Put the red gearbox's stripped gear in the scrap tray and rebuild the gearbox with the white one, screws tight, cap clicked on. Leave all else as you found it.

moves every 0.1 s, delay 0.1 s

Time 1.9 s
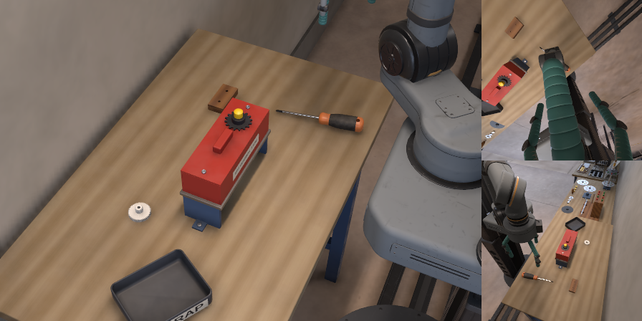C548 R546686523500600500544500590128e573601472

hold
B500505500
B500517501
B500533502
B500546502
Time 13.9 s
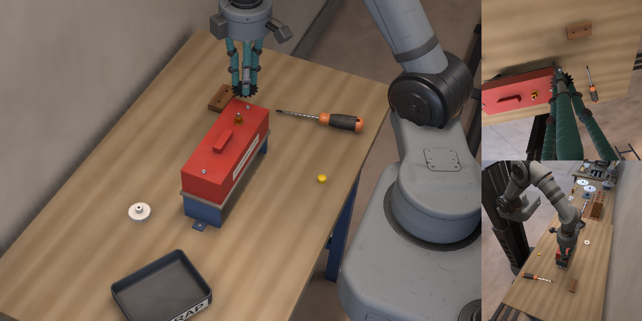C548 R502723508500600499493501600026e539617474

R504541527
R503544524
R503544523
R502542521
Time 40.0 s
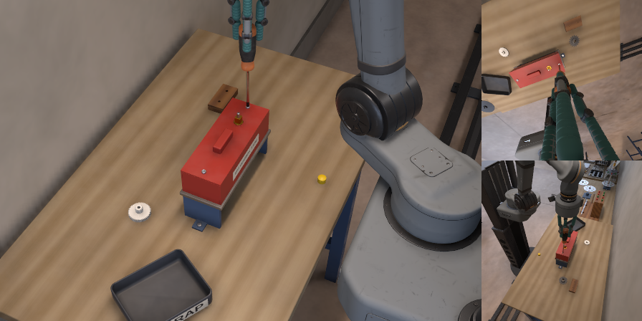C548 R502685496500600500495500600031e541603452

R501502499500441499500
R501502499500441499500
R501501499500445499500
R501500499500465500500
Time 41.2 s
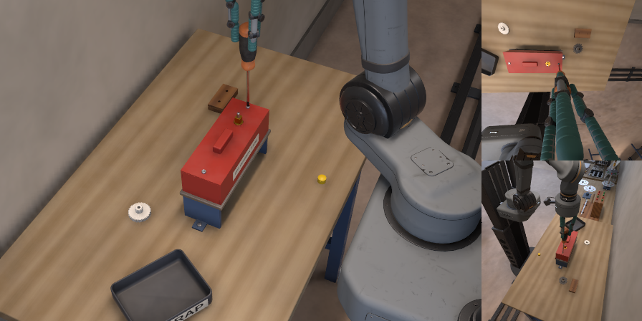C548 R502684496500600500479500598031e541603452

R501500501500559500500
R501500501500559500500
R501500501500559500500
R502500501500558500500
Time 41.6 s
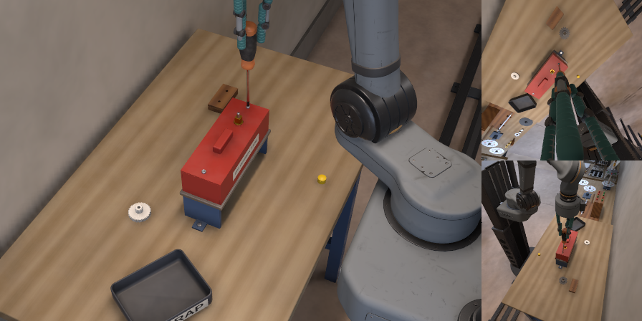C548 R502684496500600500563500578031e538603450

R502500501501558500500
R502500500501559500500
R502500499501558500500
R501500499500558500500
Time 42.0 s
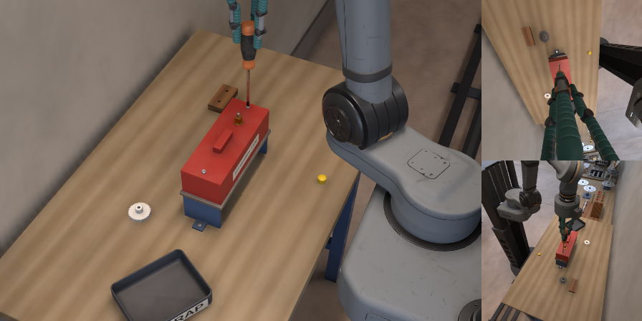C548 R503684496500600500600500499031e536603448

R501500500500559500500
R501500499500559500500
R501499499501558500500
R500499499501558499500
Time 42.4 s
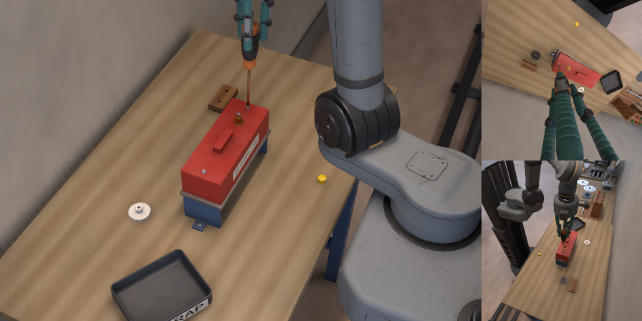C548 R504684496500600500553500415031e532603444

R500500499500559500500
R499502498500558500500
R499503498500553500500
R499504499500533500500
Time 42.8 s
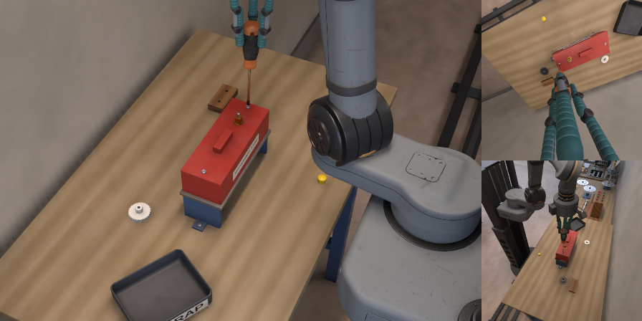C548 R504684495500600501469501405031e529604442

hold
hold
R500504501499500500500
hold
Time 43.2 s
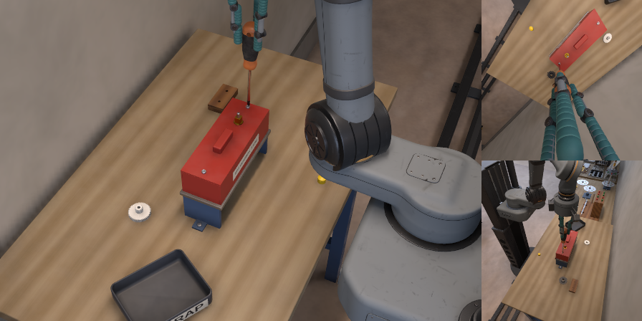C548 R504684495500600501451501413031e529604442

hold
R500504500500474499500
R500504501500449499500
R501504502500441499500
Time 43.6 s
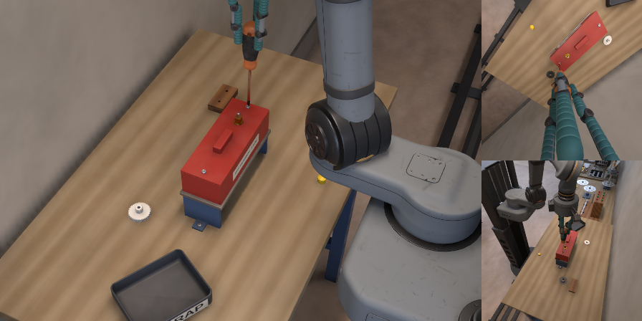C548 R504684495500600501464501407031e529604442

R501503503500441499500
R501503503500440499500
R500503503501440499500
R500503502501440499500
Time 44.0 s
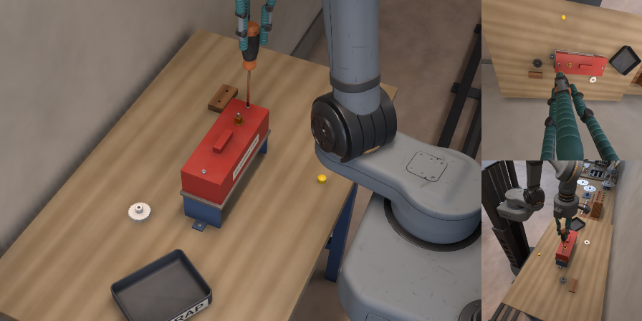C548 R504685496500600500549500413031e532603445

R499503502501440499500
R499502502500441499500
R499502502500441500500
R499502501500440500500
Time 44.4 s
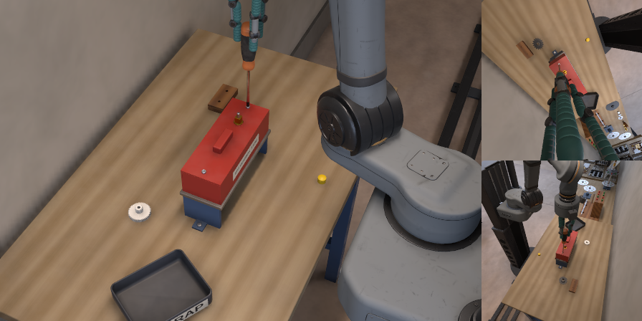C548 R503685496500600500600500494031e535603448

R499502500501440500500
R498502500501441500500
R498502500500440499500
R499502500500440499500
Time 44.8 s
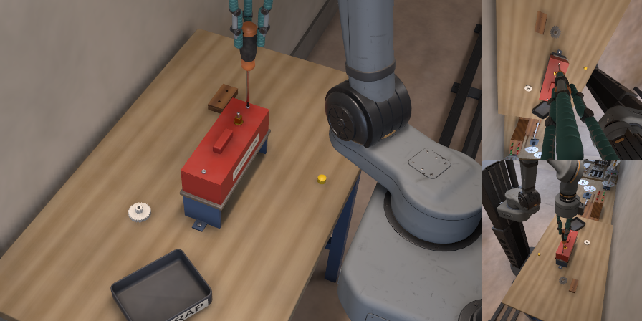C548 R503685496500600501567499574031e538603450

R500502499500441500500
R500502499500440500500
R500502499500440499500
R500502499500441499500
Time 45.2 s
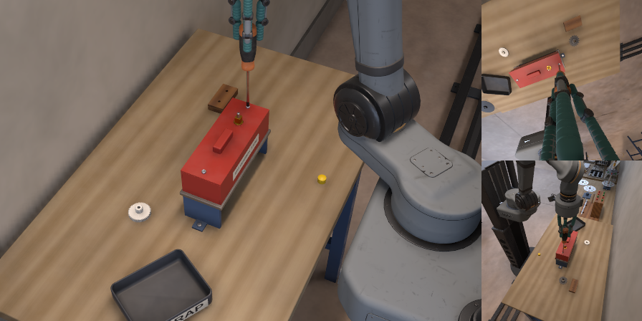C548 R502685496500600500495500600031e540603451

R501502498500441500500
R502502498500440500500
R501502499500444499500
R500502499500465499500
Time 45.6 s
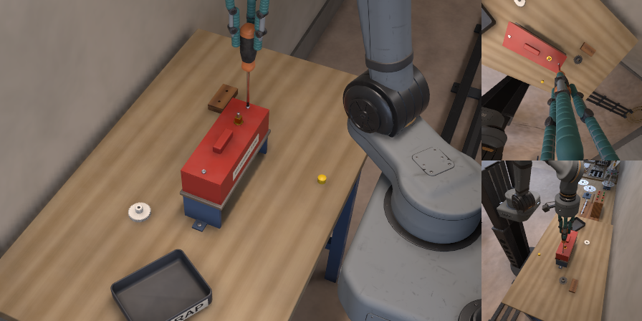C548 R502685495500600501419499559031e543603453

hold
R501502500
R501502500500499500500
hold
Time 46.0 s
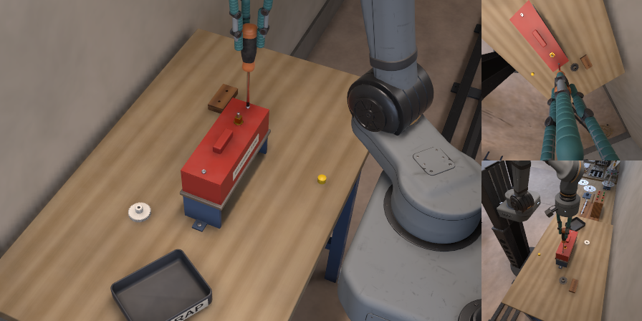C548 R502685495500600501405500532031e544603454

hold
R500500501
R500498501500504499500
R500498501500525500500
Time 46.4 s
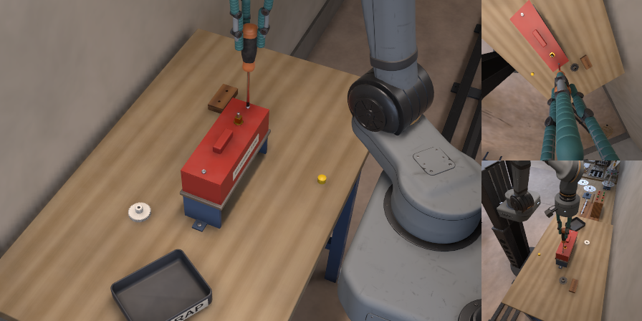C548 R502685495500600500405500532031e544603454

R500499501500547500500
R499500501500556500500
R499500502500558500500
R500500502500559500500
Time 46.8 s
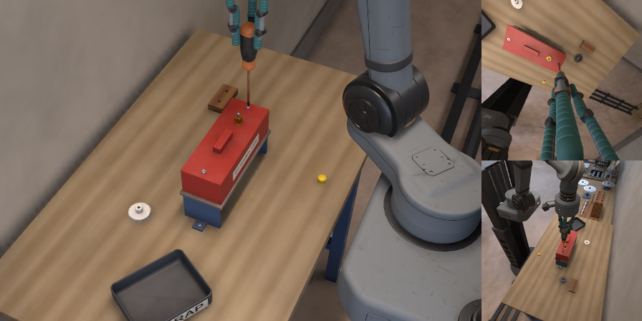C548 R502684495500600500439500579031e542603453

R501500501500559500500
R501500501500558500500
R501500501500558500500
R501500501500559500500
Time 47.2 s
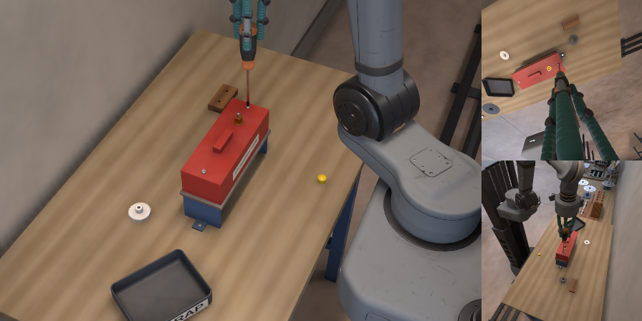C548 R503684496500600500534500594031e539603450

R501500501500558500500
R501500500500558500500
R501500500500558500500
R501500499500559500500
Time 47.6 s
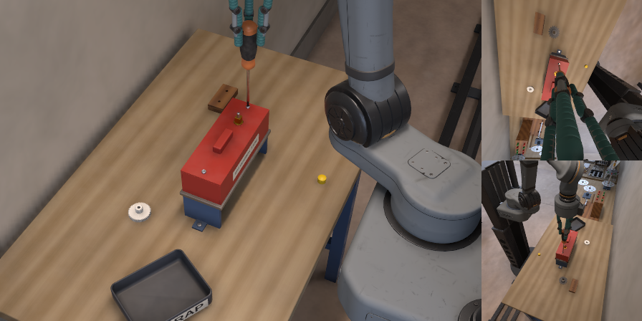C548 R503684496500600500594500533031e536603448

R501500499500559500500
R501500499501558500500
R501499499500558500500
R501499499500558500500
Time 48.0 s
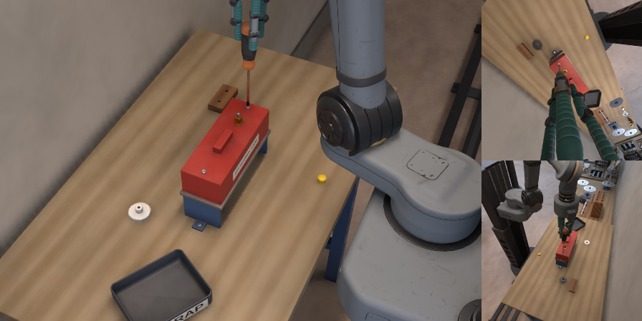C548 R504685496500600500590500456031e534603446

R501500499500559500500
R500500499500559500500
R499500499500558500500
R499502499500558499500
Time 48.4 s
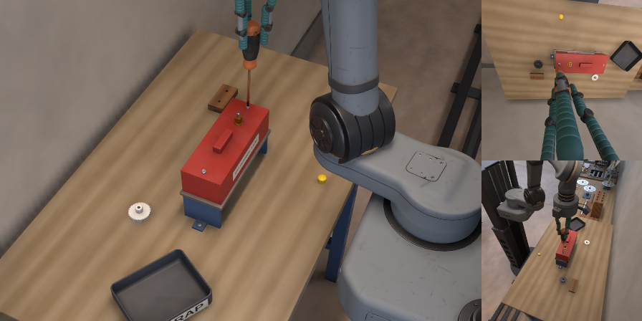C548 R504684495499600500522500403031e531603443

R499503499500553500500
R500503500500533500500
hold
hold
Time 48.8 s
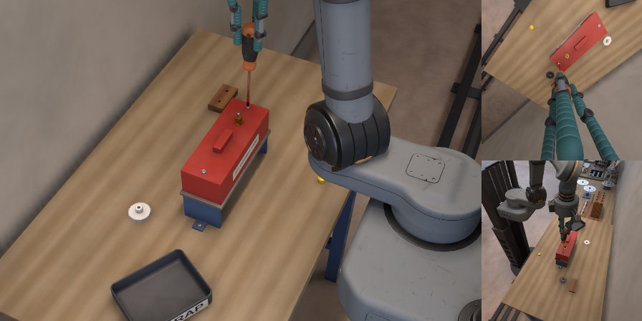C548 R503685495500600500452500412031e528604442

R500502500500500499500
hold
hold
R501502501500474500500
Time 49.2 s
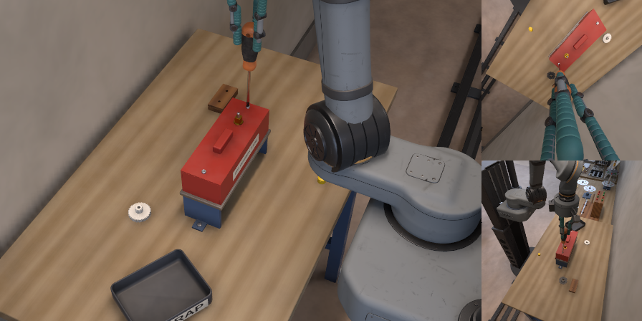C548 R503685495500600500450500413031e528604442

R501502502500450499500
R501502502500441499500
R501502502500440500500e510497506
R501502502500440500500
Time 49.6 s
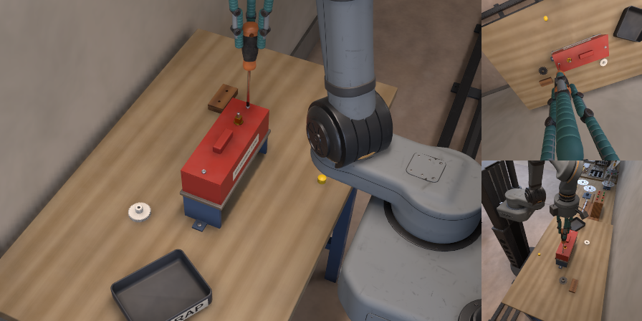C548 R503685495500600500507500400031e530604443

R501502502500440500500
R500502502501440499500
R499502501501440499500
R499502502501440499500
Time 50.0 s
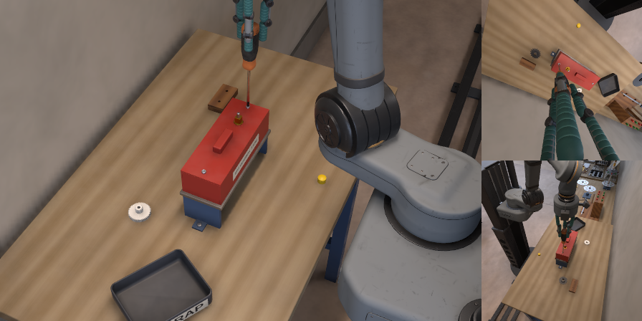C548 R503685496500600500588500452031e534603446

R500502502500440500500
R500502502500440500500
R499502501501440500500
R499502500501440499500
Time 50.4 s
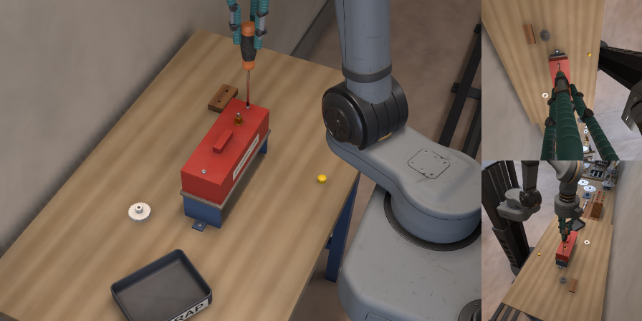C548 R503685496500600500596500527031e536603448

R499502500501440499500
R499502500500440500500
R500502500500440500500
R500502500500440500500
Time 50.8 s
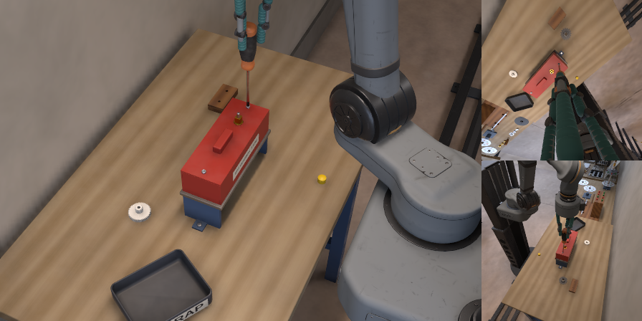C548 R502685496500600500539500592031e539603450

R499502499501440500500
R500502499501440499500
R500502499501440500500
R501502499500440500500
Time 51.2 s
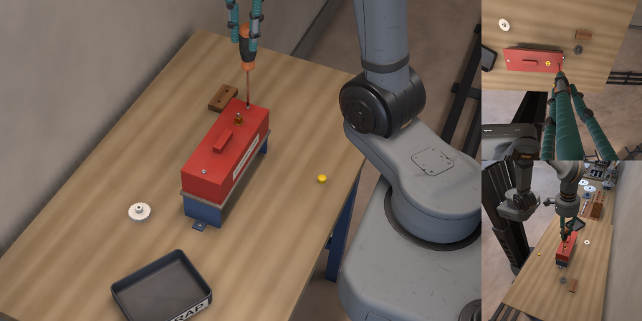C548 R502685495500600500453500588031e542603452

R501501499500444500500
R500500500500465500500
R500498500500491500500
R500498500500522500500
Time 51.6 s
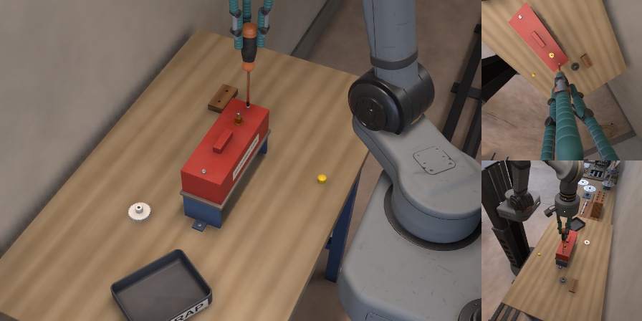C548 R503685495500600500406500534031e544603454

R500499500500546500500
R499500501500556500500
R499500502500559500500
R500500502500559500500
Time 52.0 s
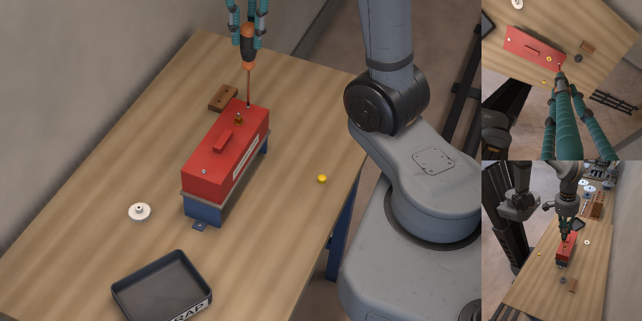C548 R502684495500600500439500579031e542603453

R501500501500558500500
R501500501500558500500
R501500501500559500500
R501500501500559500500
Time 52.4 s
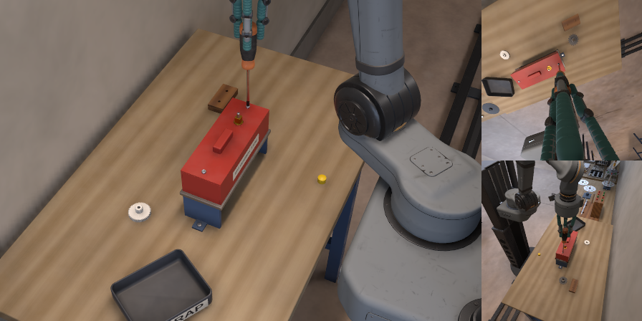C548 R503684496500600500523500597031e540603451

R501500501500558500500
R501500500500558500500
R501500500500558500500
R501500500501558500500
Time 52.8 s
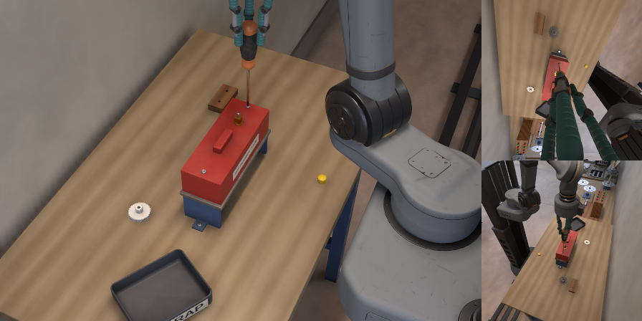C548 R503684496500600500594500533031e536603448

R501499500501559500500
R501499500500559500500
R501500499500559500500
R501500498500558500500
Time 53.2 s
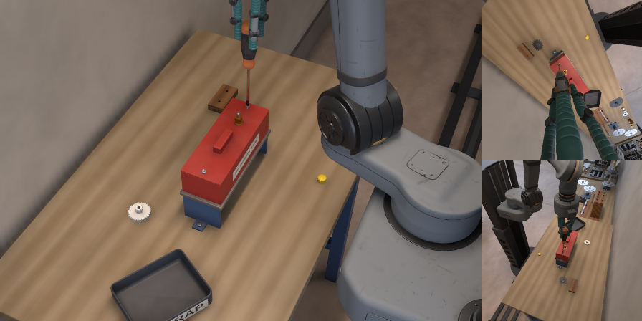C548 R504684496500600500590500456031e534603446

R500500499500558500500
R500500499500559500500
R500500499500558500500
R499502499500557500500
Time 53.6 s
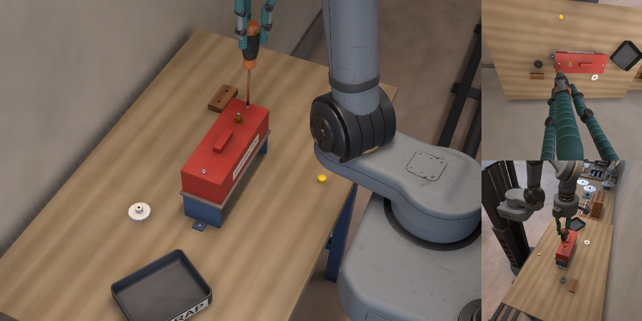C548 R504684495500600500522500402031e531603444

R499503499500553499500
R499503500500533499500
R500502500500512500500
hold
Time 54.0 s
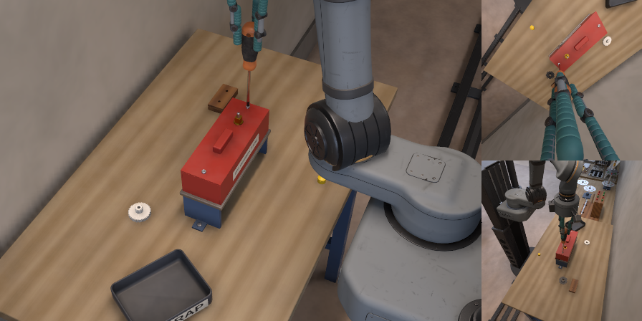C548 R503685495500600500452500412031e528604442

hold
R500502501500474499500
R501502501501450499500
R501502502501441500500
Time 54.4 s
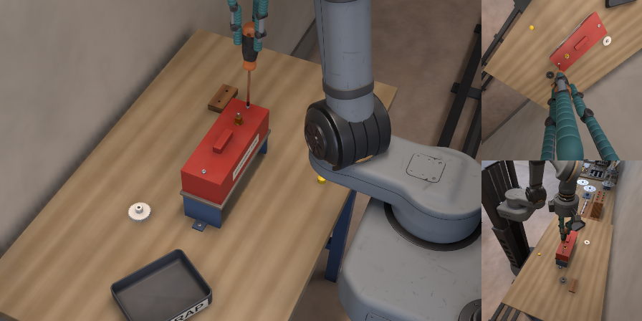C548 R503685495500600500474500403031e529603442

R501502502500440500500
R500502503500440499500
R500502502501440499500
R500502502501440500500
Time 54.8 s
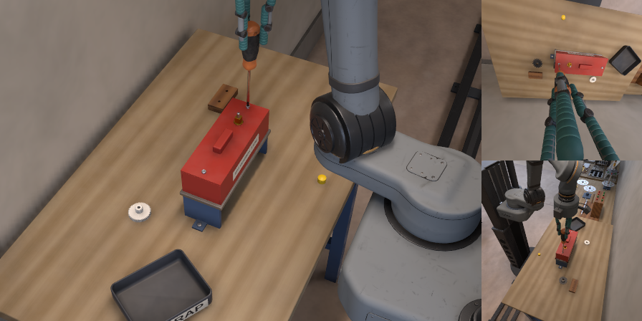C548 R503685496500600500558500419031e532603445

R500502502501440500500
R500502502500440499500
R499502502500440499500
R499502501501440500500
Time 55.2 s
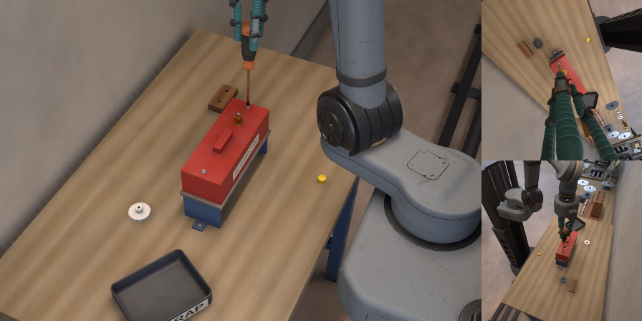C548 R503685496500600500600500495031e535603447

R499502501501440500500
R499502501501440500500e510500508
R499502501500441499500
R499502500500440500500
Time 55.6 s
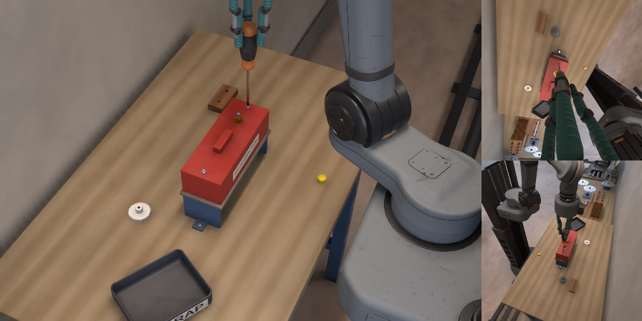C548 R503685496500600500575500566031e537603449

R500502499501440500500
R500502499501440500500
R500502499500440500500
R500502499500440499500
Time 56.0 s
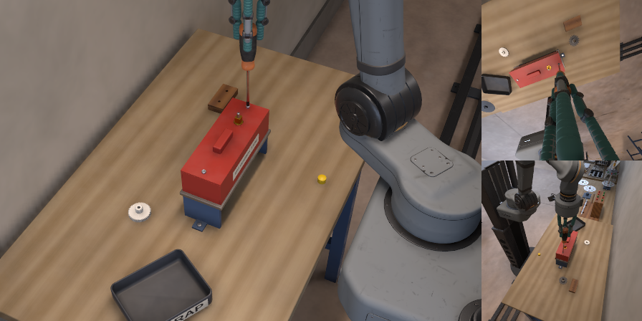C548 R502685496500600500496500600031e541603452

R500502499501440500500
R501502499501440500500
R501502499500444500500
R500500500500465500500
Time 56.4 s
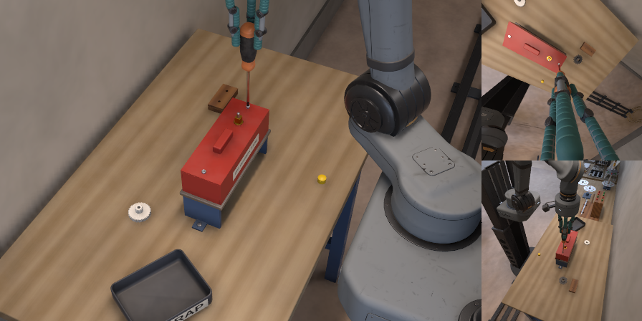C548 R502684495500600501419500559031e543603453

R500499500500491500500
R499498500500521500500
R499498500500546500500
R500500501500557500500
